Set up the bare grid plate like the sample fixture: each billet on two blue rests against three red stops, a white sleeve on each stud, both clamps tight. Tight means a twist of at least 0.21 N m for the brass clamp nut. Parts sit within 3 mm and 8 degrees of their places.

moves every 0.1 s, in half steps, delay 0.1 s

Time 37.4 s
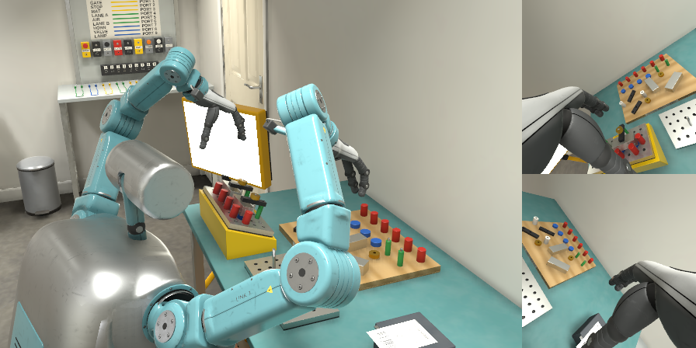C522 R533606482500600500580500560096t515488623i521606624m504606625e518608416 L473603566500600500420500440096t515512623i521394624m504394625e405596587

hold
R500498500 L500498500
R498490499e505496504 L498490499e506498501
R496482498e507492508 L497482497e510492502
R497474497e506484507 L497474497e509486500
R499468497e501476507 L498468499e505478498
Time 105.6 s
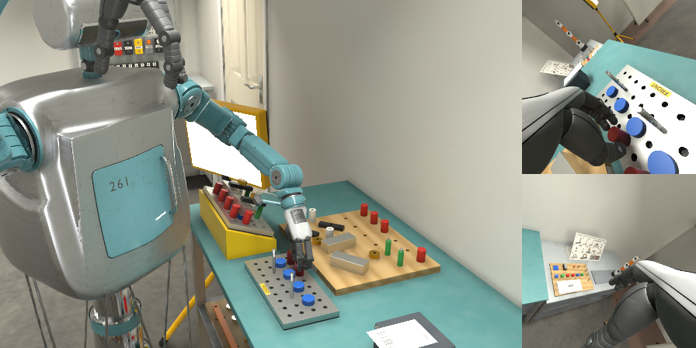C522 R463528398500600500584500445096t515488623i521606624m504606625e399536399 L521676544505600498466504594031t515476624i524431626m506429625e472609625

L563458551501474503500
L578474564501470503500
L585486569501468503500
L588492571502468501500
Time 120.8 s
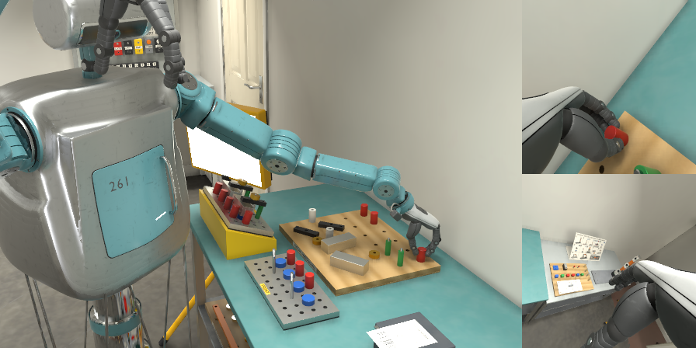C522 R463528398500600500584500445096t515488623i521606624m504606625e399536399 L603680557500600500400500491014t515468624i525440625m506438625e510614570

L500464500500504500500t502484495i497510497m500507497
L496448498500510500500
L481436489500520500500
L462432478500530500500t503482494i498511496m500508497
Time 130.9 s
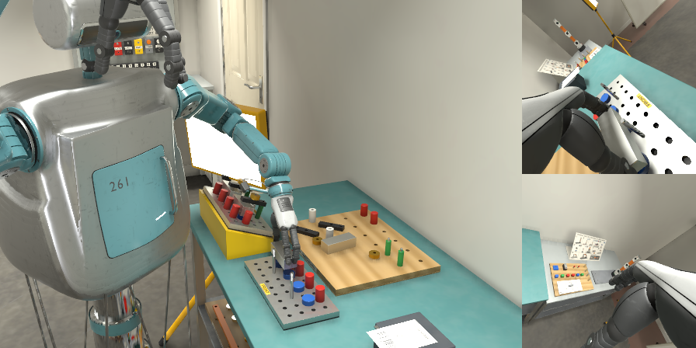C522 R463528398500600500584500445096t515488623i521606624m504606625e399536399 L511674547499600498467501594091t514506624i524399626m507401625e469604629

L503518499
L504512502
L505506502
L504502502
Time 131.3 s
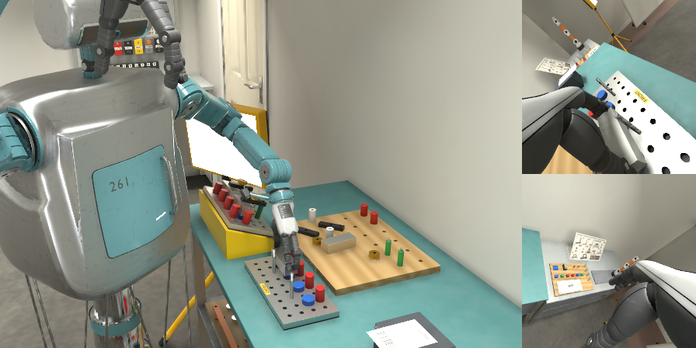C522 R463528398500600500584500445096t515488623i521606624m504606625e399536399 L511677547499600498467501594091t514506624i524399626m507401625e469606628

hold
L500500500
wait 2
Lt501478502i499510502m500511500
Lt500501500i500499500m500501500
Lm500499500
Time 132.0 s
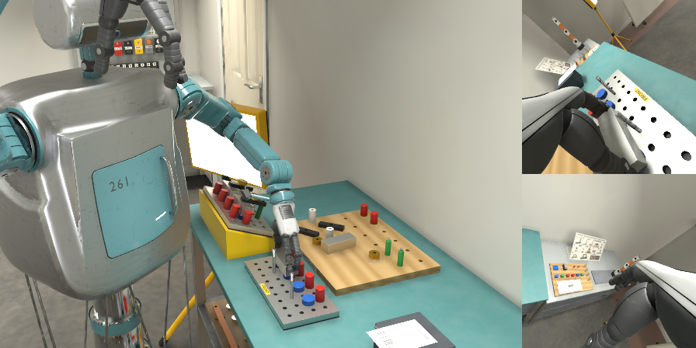C522 R463528398500600500584500445096t515488623i521606624m504606625e399536399 L512678548499600498467501594093t514508624i523398626m507401625e469606628

Lt500501500i500498499m500498500
L500498500m500497500
L500496500t500501500m500497500
L499494502
L499492502500498500500
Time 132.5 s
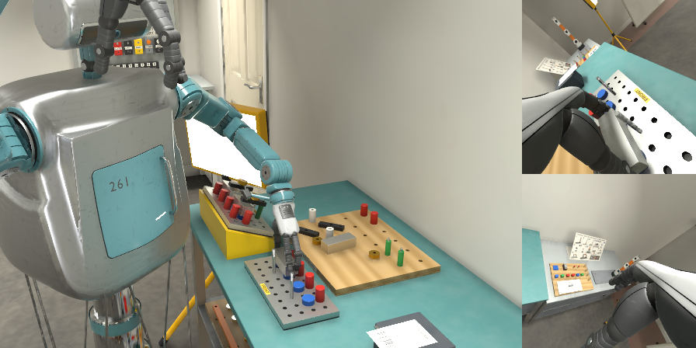C522 R463528397500600500584500445096t515488623i521606624m504606625e399536399 L512677548499600498467501594096t514511623i523399626m507397625e469605628

L502478501500490500500i500497499m500499500
L508462506500478500500i500496499
L526462521500460500500m500498500
L543468531500442500500t501500500
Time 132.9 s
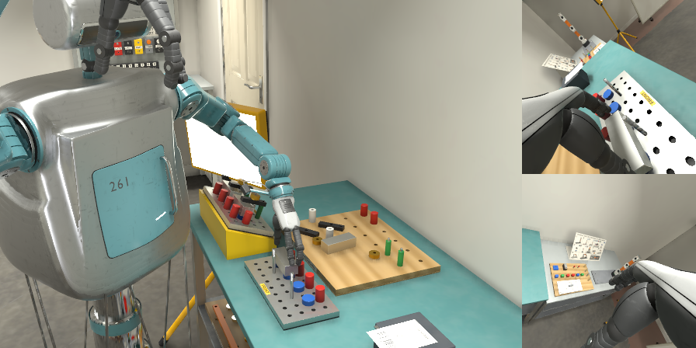C522 R463528398500600500584500445096t515488623i521606624m504606625e399536399 L513671549499600498455501590096t514511623i523398626m507396625e464607629

L553480537502434501500
L559490540502432501500
L560496543502432501500i500499500
L560498543503434499500
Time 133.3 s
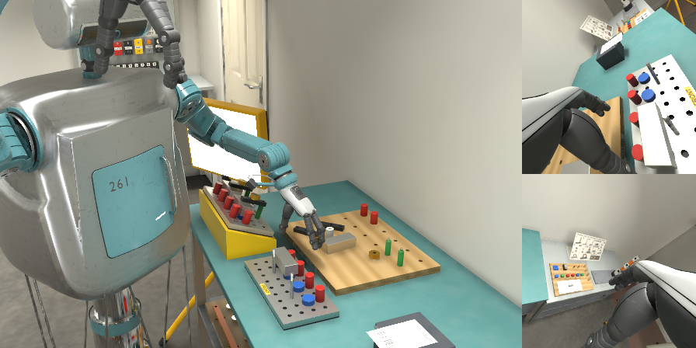C522 R463528398500600500584500445096t515488623i521606624m504606625e399536399 L525667557499600498418500558096t515511623i523396625m507395625e455618624

L561500541503434499500m500499500
L561502541501432498500
L559506540503432499500
L559510540502434501500
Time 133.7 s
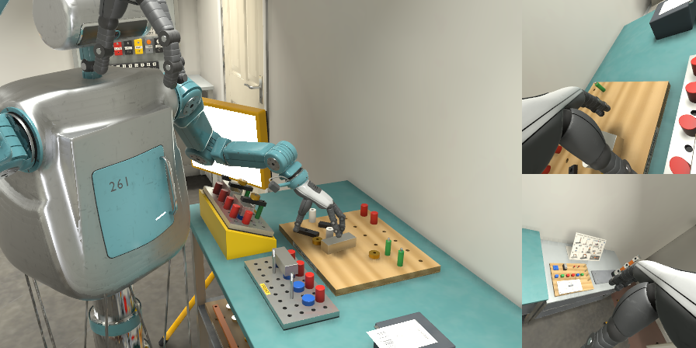C522 R463528398500600500584500445096t515488623i521606624m504606625e399536399 L538667567500600499401500511096t515511623i523396625m507394626e457629613

L559516540502434501500
L553522537502436501500
L536532523503450499500
L518536508503468499500
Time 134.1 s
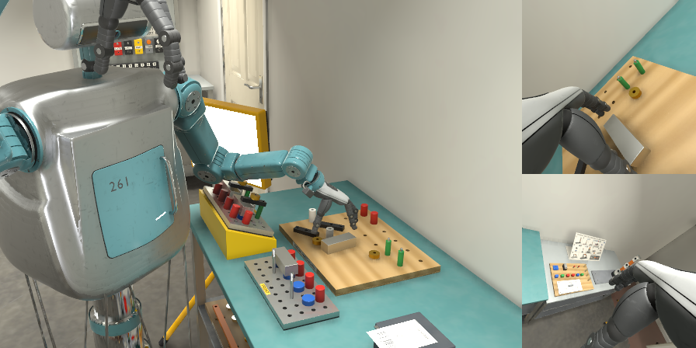C522 R463528398500600500584500445096t515488623i521606624m504606625e399536399 L549671575500600499407499464096t515511623i523396625m507394626e464636601

L507524503
L502510501500496500500
hold
hold
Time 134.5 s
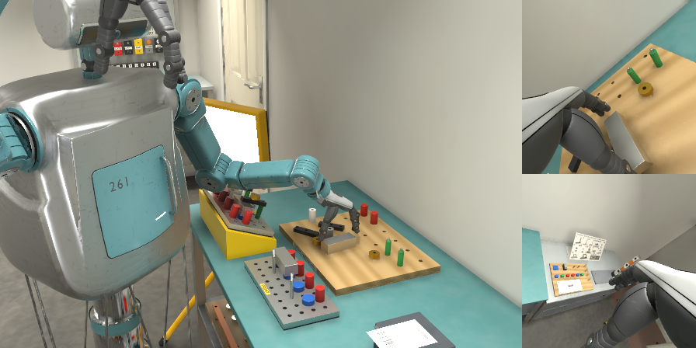C522 R463528398500600500584500445096t515488623i521606624m504606625e399536399 L550676576500600499411499454096t515511623i523396625m507394626e464638599

L502518501t500494501i501502500m500502500
L502536501503502499500t500491501i501504500m500504500
L502530501i500503500m500504500
L500514500t500498501i500497499m500504500
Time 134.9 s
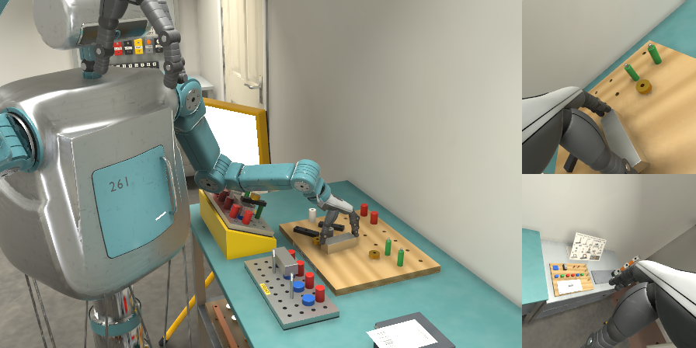C522 R463528398500600500584500445096t515488623i521606624m504606625e399536399 L551680576500600500411501455095t515508624i524399626m507397625e463638598

L498508499m500505500
L498508499499500502500
Lm499500500
Lt501481503i500507502m500506500
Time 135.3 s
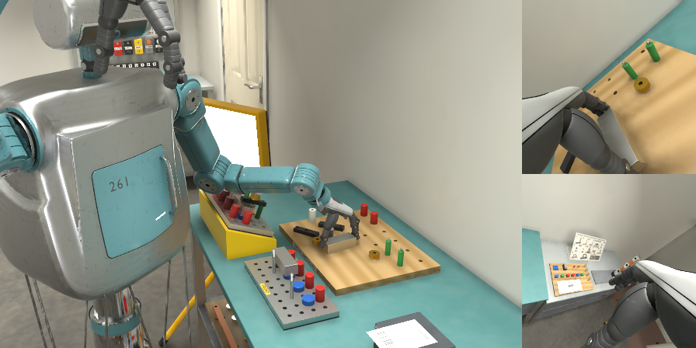C522 R463528398500600500584500445096t515488623i521606624m504606625e399536399 L551681576500600500411500454096t515510624i524397625m507400625e463638598

Lt501465502i499514503m500514500
Lt502454500i499521504m500521499
L500498500
L498488499499502502500i499521504
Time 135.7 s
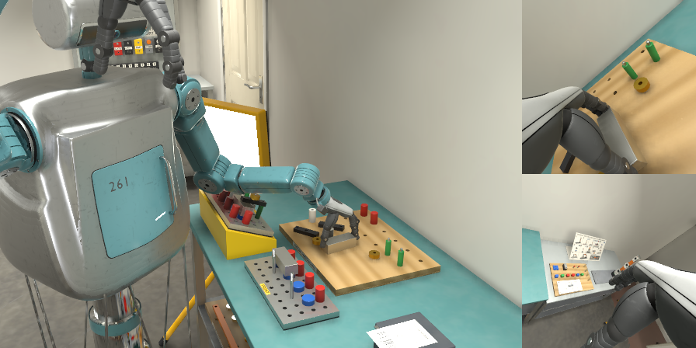C522 R462528398500600500584500445096t515488623i521606624m504606625e399536399 L551681576500600500411500454092t515506624i524398625m507401625e463638598

L496472494499514502500
L491456481500528500500e502478534
L476454456500546500500
L464456435500560500500
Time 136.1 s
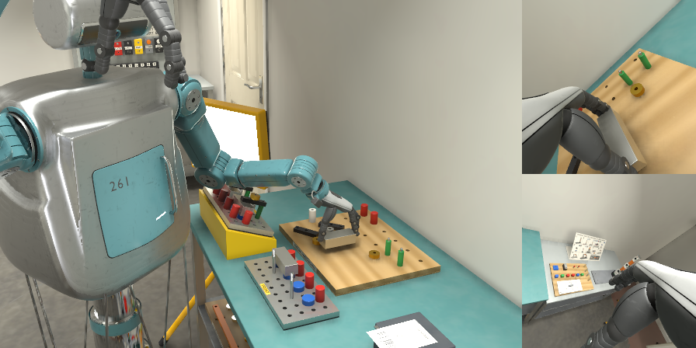C522 R463528398500600500584500445096t515488623i521606624m504606625e399536399 L548673571500600500404500474092t514506624i524398626m507401625e463635604

L459468422500566500500
L457478417500568500500
L454484417500568500500
L454486417497568501500
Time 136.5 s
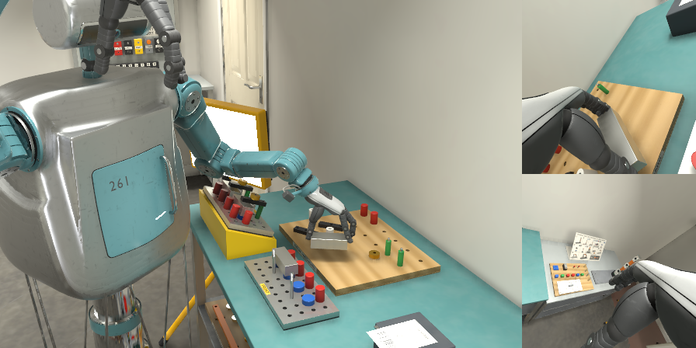C522 R463528398500600500584500445096t515488623i521606624m504606625e399536399 L539668554500600501403500523092t514506624i524398626m507401625e464630610

L455486416497568501500
L456486414499566502500
L456488414500566500500
L455492416498568499500
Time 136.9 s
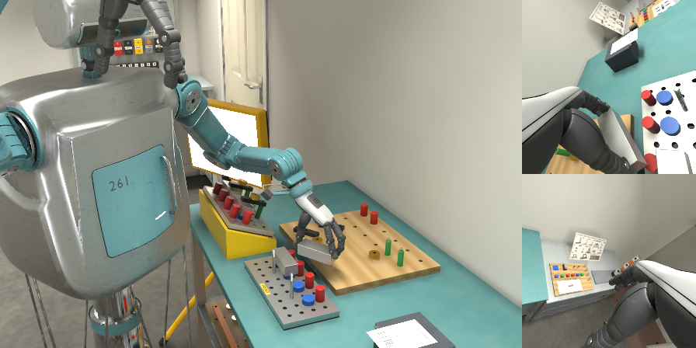C522 R463528398500600500584500445096t515488623i521606624m504606625e399536399 L529666535500600501426500567092t514506624i524398626m507401625e472625612

L456500418497566501500
L462510425499562502500
L475524449499546502500
L487532474497528501500
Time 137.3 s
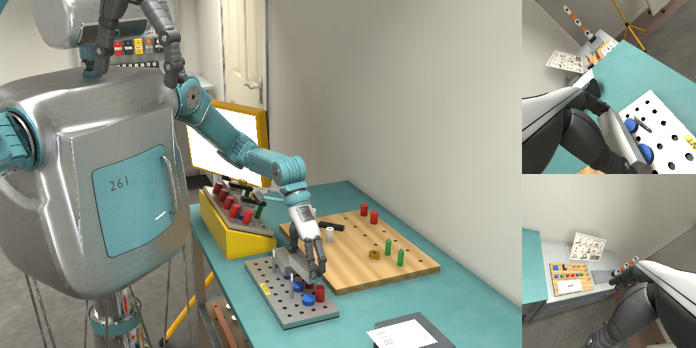C522 R463528397500600500584500445096t515488623i521606624m504606625e399536399 L521668520500600501462499592092t514506624i524398626m507401625e481624607

L495524491498514499500
L499508497
hold
hold
L501498498497498503500
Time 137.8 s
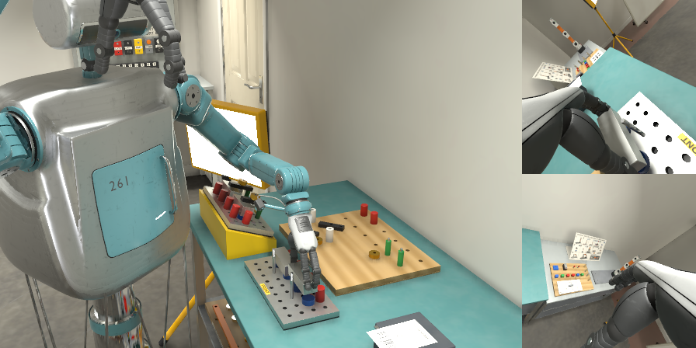C522 R463528398500600500584500445096t515488623i521606624m504606625e399536399 L521672519500600500468500595092t514506624i524398626m507401625e481625606

L501500498495498506500
L501510498
L501520498
L502522501
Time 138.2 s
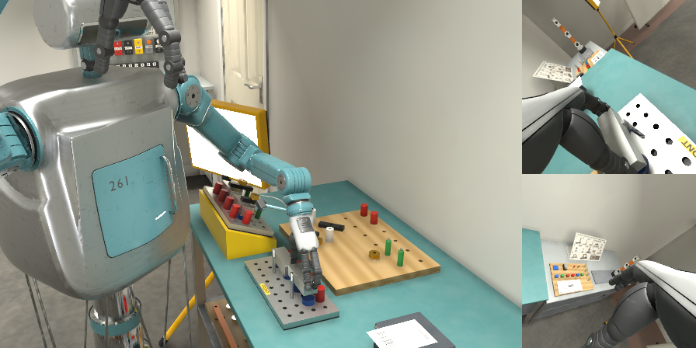C522 R463528398500600500584500445096t515488623i521606624m504606625e399536399 L521674519497600498467501594092t514506624i524398626m507401625e481626606

L502518501
L504512502t503457500
L504506502
L504502502
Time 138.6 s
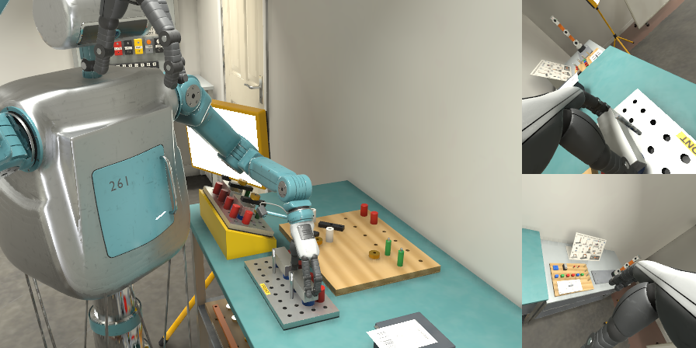C522 R463528398500600500584500445096t515488623i521606624m504606625e399536399 L521677519497600498467501594092t515506624i524398626m507401625e480626605

hold
L500500500
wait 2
Lt501478502i499510502m500510500
Lt501500500i500499500m500501500
Lt500501500m500499500
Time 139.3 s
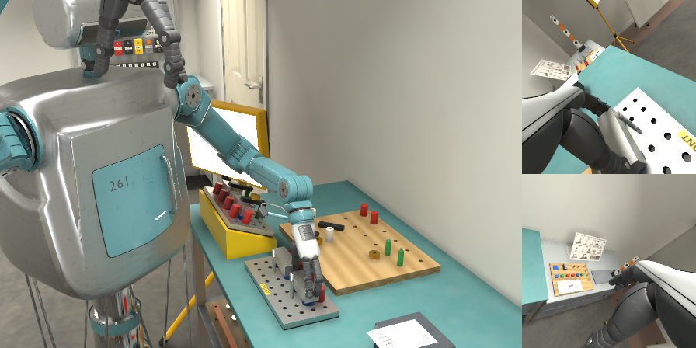C522 R463528398500600500584500445096t515488623i521606624m504606625e399536399 L522678519497600498467501594093t515508624i524398626m507401625e481626605

L500498500t500501500i500498499m500498500
Lm500497500
L500496500t500501500m500497500
L499494502
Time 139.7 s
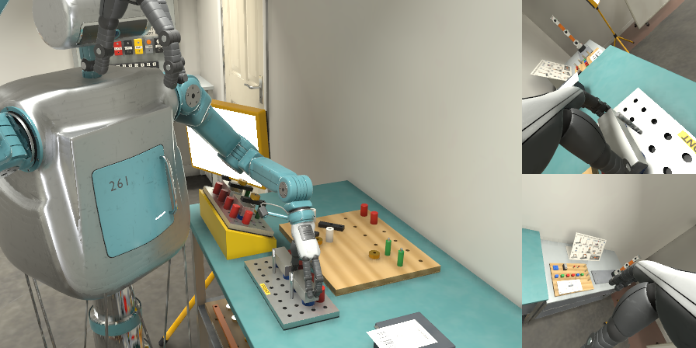C522 R463528398500600500584500445096t515488623i521606624m504606625e399536399 L522677519497600498467501594096t515511623i524398626m507398625e481626605

L499490502i500497499
L499466502
L500444500i501496499
L500458500m500498500
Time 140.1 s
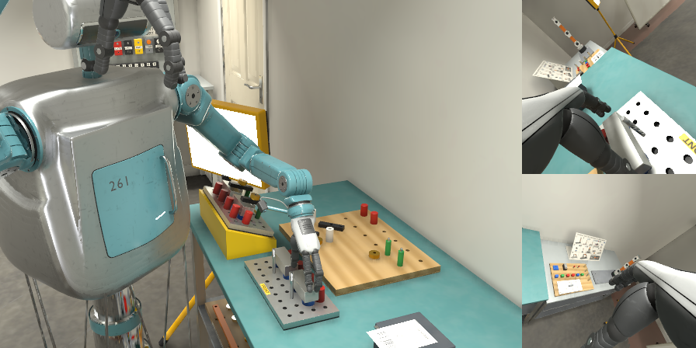C522 R463528398500600500584500445096t515488623i521606624m504606625e399536399 L521670519498600498467501594096t515511623i524398626m507397625e482624607

Li500497499
hold
hold
L505478504500496500500t500494501i500503501m500503500
L512456517500492500500t500489501i500509501m500508500
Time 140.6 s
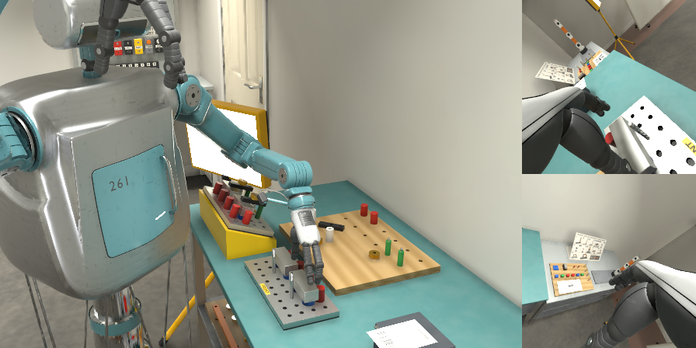C522 R463528398500600500584500445096t515488623i521606624m504606625e399536399 L521668519497600498466501594096t515511623i524395625m507395625e483623607

L530456545500486500500t500486501i500512501m500512500
L546472572500480500500t500488500i500511500m500512500e492460547
L557486587500476500500t500489500i500509499m500512500e482460549
L561498594500474500500t500489500i500510500m500512500
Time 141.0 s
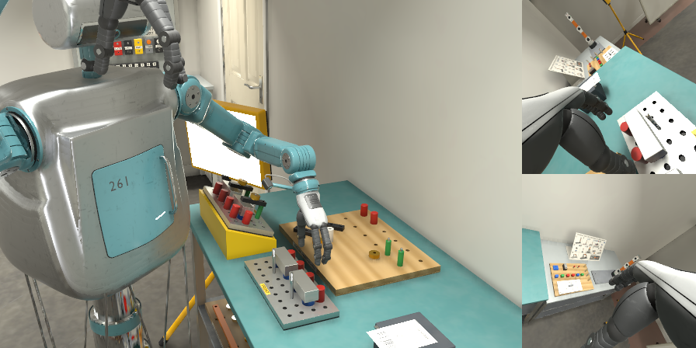C522 R463528398500600500584500445096t515488623i521606624m504606625e399536399 L529660531498600497455501589072t515495625i524409626m507408625e482614616

L562506594503476499500t500487500i500511500m500512500
L563508593503476499500t500489500i500512500m500512500
L561506592503476499500t500491500i500511500m500512500
L561506594503474499500t500502500i500501500m500501500
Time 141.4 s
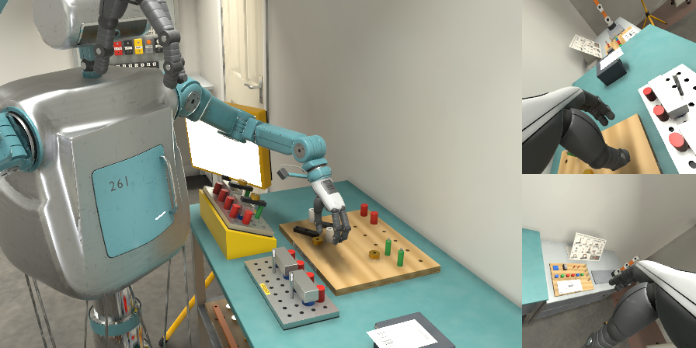C522 R463528398500600500584500445096t515488623i521606624m504606625e399536399 L543661551498600498439501579044t515482625i524422626m507423625e478608623

L562508594501474498500t500491498i500505499m500505499
L561508594501476498500t500499500i500503500m500503500
L561508592503476499500t500496500i500505500m500505500
L561508592503476499500t500495500i500503500m500503500
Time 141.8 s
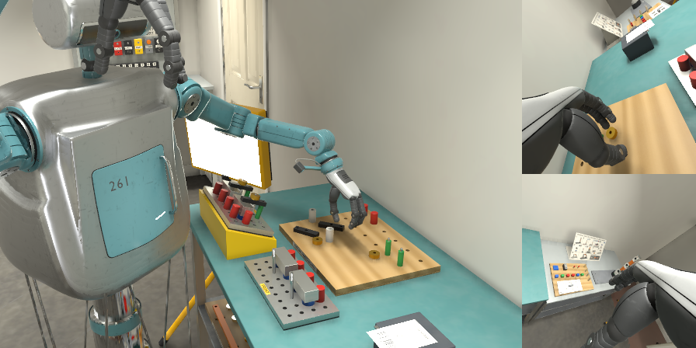C522 R463528398500600500584500445096t515488623i521606624m504606625e399536399 L556662572499600498426501567034t515477624i524428625m507428625e477607624

L561508592503476499500t502479495i499510498m499509497
L561506592503476499500t500496499i500503499m500502499
L562506594503474499500t499505501i500499501m500498501
L561510594502474501500i501496501
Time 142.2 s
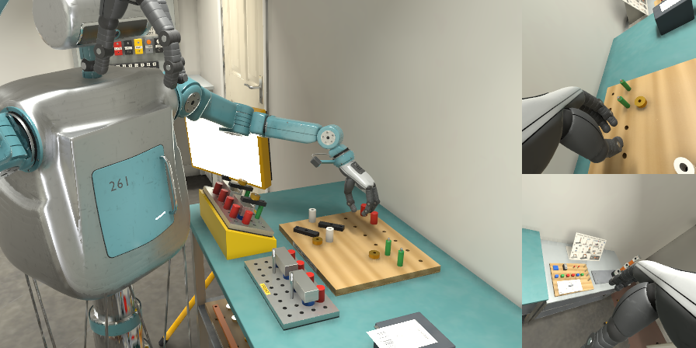C522 R463528398500600500584500445096t515488623i521606624m504606625e399536399 L569664592500600498415501552017t516467622i523434624m506434624e482606622

L560518591503476499500
L557528583503478499500
L540540558503482499500
L522544530503488499500
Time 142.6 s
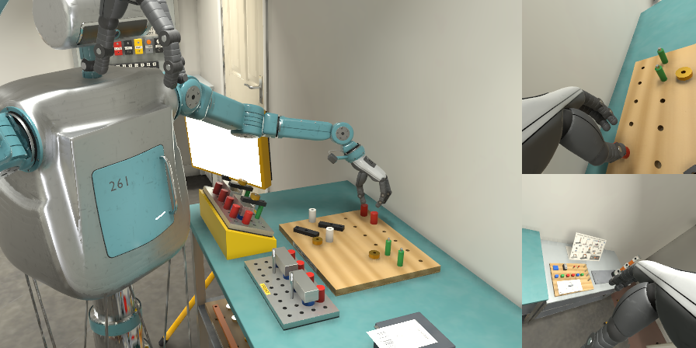C522 R463528398500600500584500445096t515488623i521606624m504606625e399536399 L581668611500600499407500536030t514476625i524431625m506430626e491607614

L508532510503494499500
hold
hold
hold
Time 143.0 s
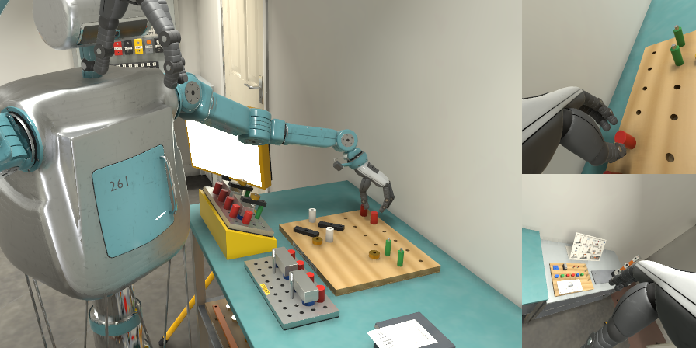C522 R463528398500600500584500445096t515488623i521606624m504606625e399536399 L583674613500600500405500532030t514476625i524431625m506430626e493609612

L501514498t501493500i500505500m500506500
L503526497
L503526499m500506500
L500516500t500495500i500505500m500506500
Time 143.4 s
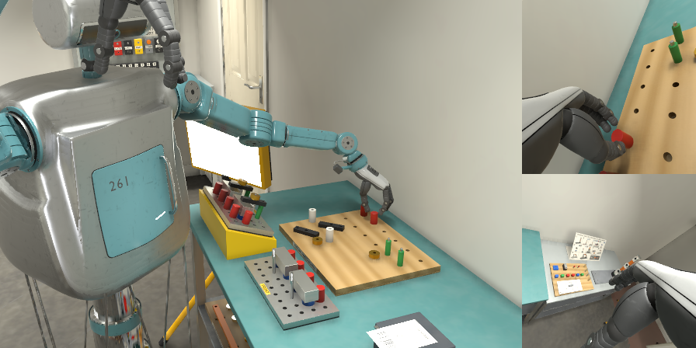C522 R463528398500600500584500445096t515488623i521606624m504606625e399536399 L583677613500600500405500533021t515471625i524435625m506435626e494610609

L498508499t500501500i500505500m500506500
Li500505500m500501499
Lt500493498i499501499m500503498
L500502500t501481494i499504498m500506497
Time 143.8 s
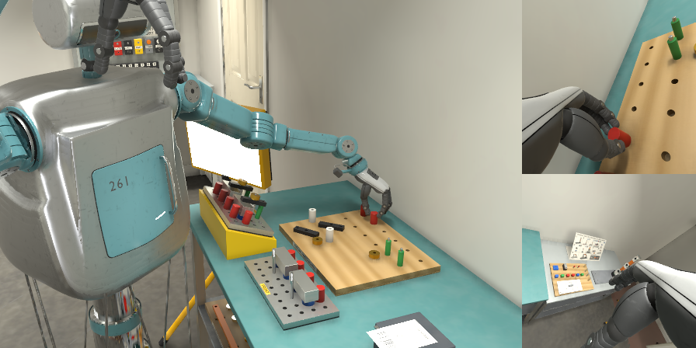C522 R463528398500600500584500445096t515488623i521606624m504606625e399536399 L583678613500600500405500533018t515472625i524439626m506438625e494611608

Lt502474491i498508497m499510496
Lt502480494i499508498m499509497
Lt502482494m499509496
Li499509497
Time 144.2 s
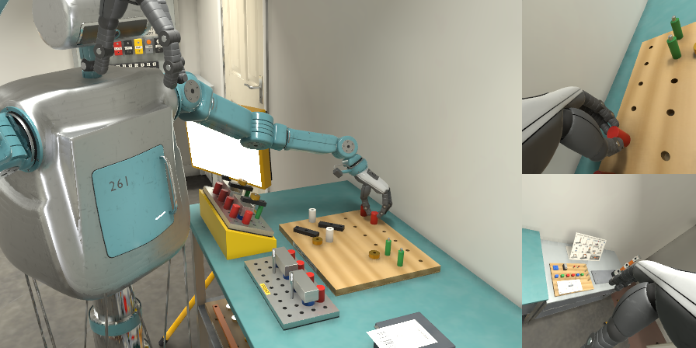C522 R462528398500600500584500445096t515488623i521606624m504606625e399536399 L583679613500600500405500533014t515467624i524438625m506438625e495611608

L502494501m500510496
L500484500
L498464499500496500500
L493448497500492500500
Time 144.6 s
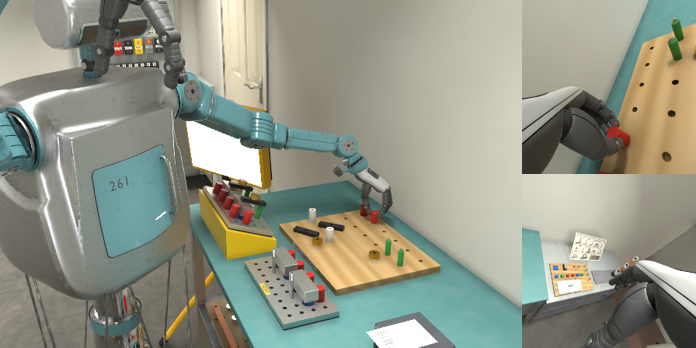C522 R463528398500600500584500445096t515488623i521606624m504606625e399536399 L583676613500600500405500532014t515467624i525438625m506438625e493609611

L474446484500488500500t501481494e453486551
L454454470499484502500t502479492i498510496m500511495e438492553
L438464458499478502500t502477491i497511496m499513494e429496549
L423476447498474499500t502475490i497512496e423508538
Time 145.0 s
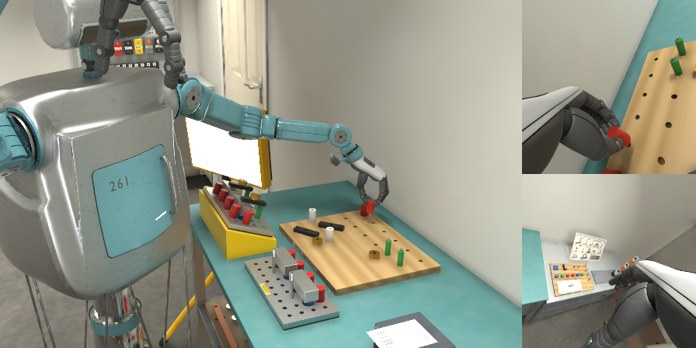C522 R463528398500600500584500445096t515488623i521606624m504606625e399536399 L576665609500600501402500522014t515467624i525438625m507438625e480607622

L413488440498472499500e424524522
L408494441499472502500t502476491e426536508
L408498441499472502500
L411500440499472502500
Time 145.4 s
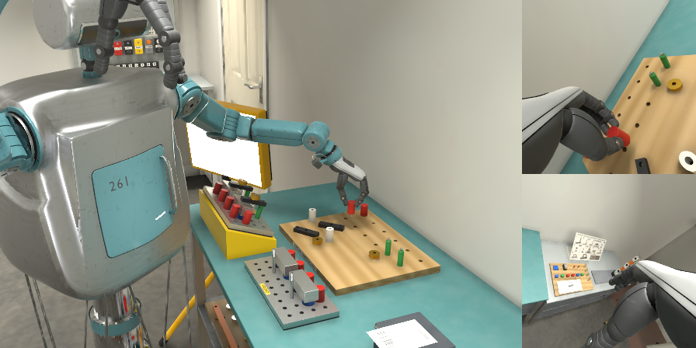C522 R463528398500600500584500445096t515488623i521606624m504606625e399536399 L557663596500600501400500501013t516467624i524438625m505438625e464614625

L409502439499472502500
L409504439499472502500
L409502439499472502500
L409502439499472502500
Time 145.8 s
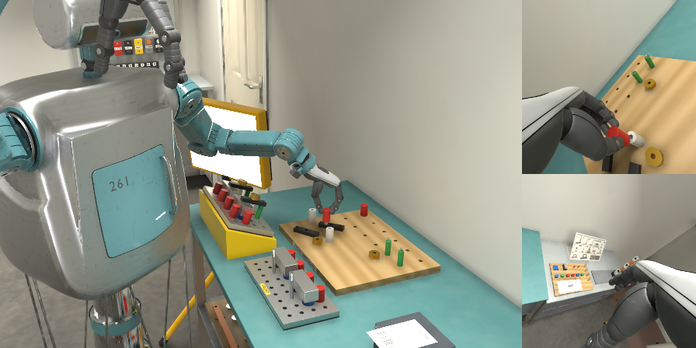C522 R463528398500600500584500445096t515488623i521606624m504606625e399536399 L538663584501600501402501480013t516467624i524438625m505438625e452623620

L409506439499472502500
L410510437499474502500e465538460
L412518438499474502500e467536456
L417530442499474502500e462538449
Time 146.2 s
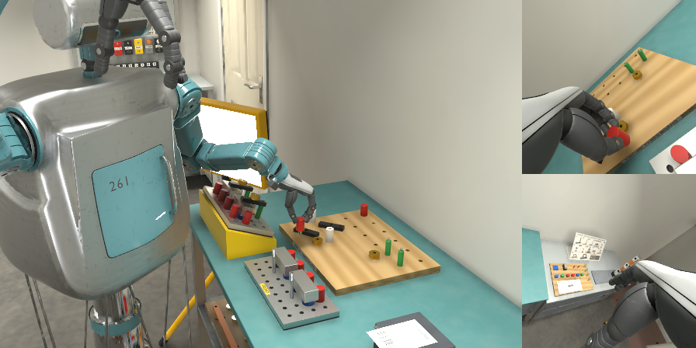C522 R463528398500600500584500445096t515488623i521606624m504606625e399536399 L518664571501600500408501460013t516467624i524438625m505438625e443631611

L433542454498476504500e463532452
L462550472499484502500
L485544489499492502500t501479492i498511496m501511495
L495522498t500484495i499509497m501509497
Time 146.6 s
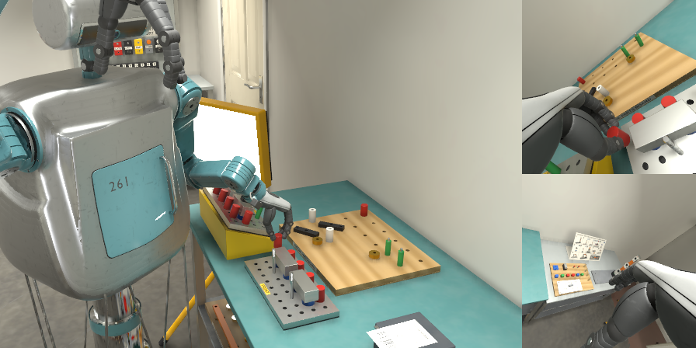C522 R462528397500600500584500445096t515488623i521606624m504606625e399536399 L507673563501600500416500446013t516467624i524438625m505438625e437636604

hold
hold
Lt500483494
L502500496
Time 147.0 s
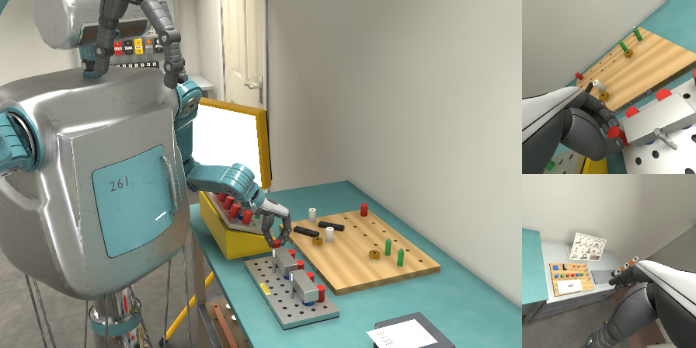C522 R463528398500600500584500445096t515488623i521606624m504606625e399536399 L506674563500600500416500446014t515468624i524438625m507438626e436636604

L502502492503500499500
L500506491
L498508495
L498510499
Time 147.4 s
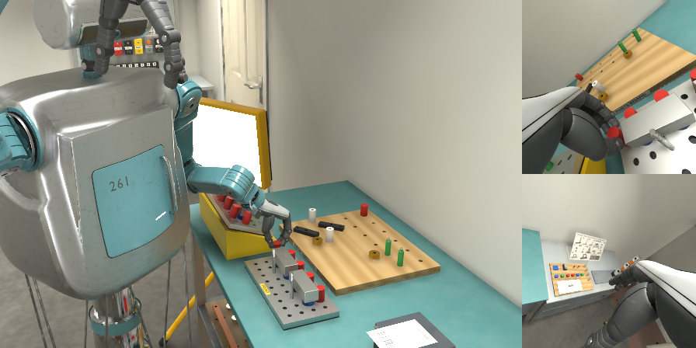C522 R463528398500600500584500445096t515488623i521606624m504606625e399536399 L506675562500600501416501446014t515468624i524438625m507438626e437637602

L500512500
L502512501
L500514500t501482494i498509497m499510495
L500500500t502479492i497511496m499512494
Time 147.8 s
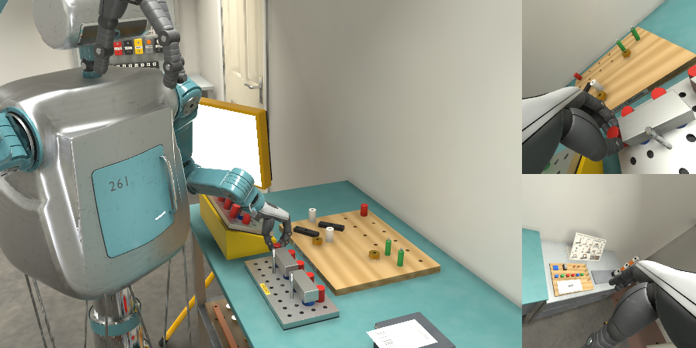C522 R462528397500600500584500445096t515488623i521606624m504606625e399536399 L507676562501600501416501446014t515467624i524438625m507438626e436637602

Lt502478492
L500500500
hold
hold
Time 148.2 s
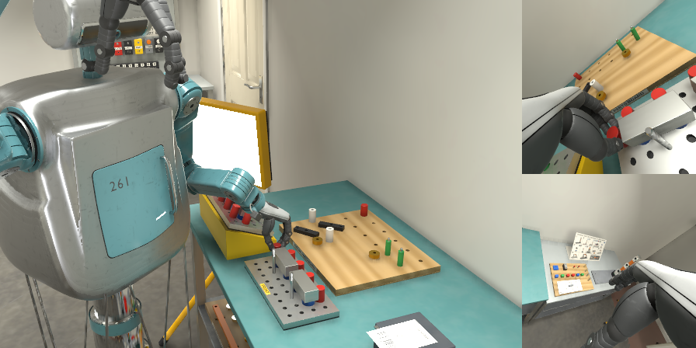C522 R463528398500600500584500445096t515488623i521606624m504606625e399536399 L506676561500600501416501446014t515468624i523438625m506438625e436637602

hold
Lt502483494i499508497m500509496
L499498502
L499496502501500498500
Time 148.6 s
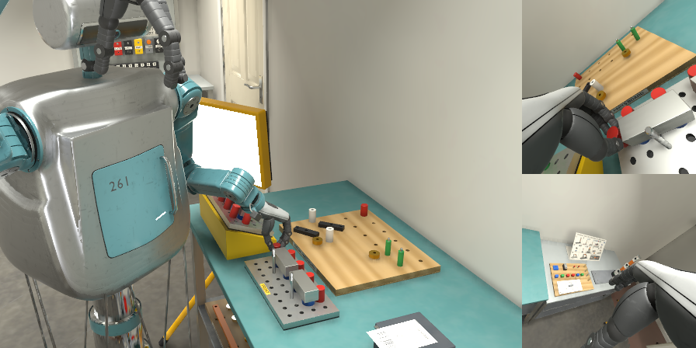C522 R463528398500600500584500445096t515488623i521606624m504606625e399536399 L506676562500600501416500446014t515468624i524438625m506438625e436637602

L501498498502500496500
L502500496501500494500
L501506498
L500510500
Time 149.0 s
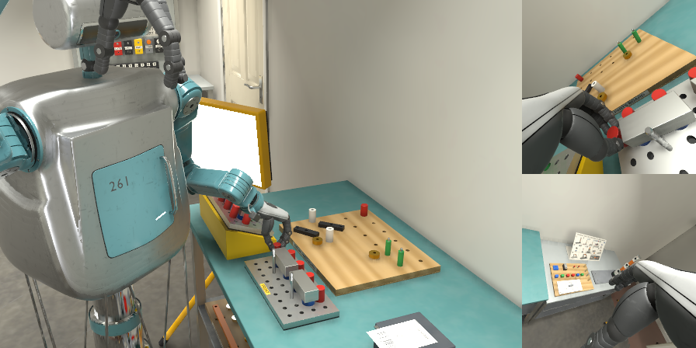C522 R463528398500600500584500445096t515488623i521606624m504606625e399536399 L507676561503600501416504446014t515468624i524438625m506438625e435637602

L498512499t502482494i498509497
L498516499t502479493i498510497m500510496
L500500500t502477492i498511497m500511496
hold
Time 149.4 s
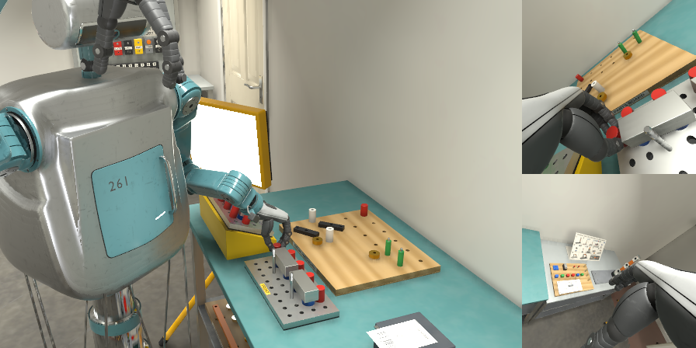C522 R462528397500600500584500445096t515488623i521606624m504606625e399536399 L506676561504600501416504446014t515468624i524438625m507438625e435637602

Li498512496m499512495
hold
hold
hold
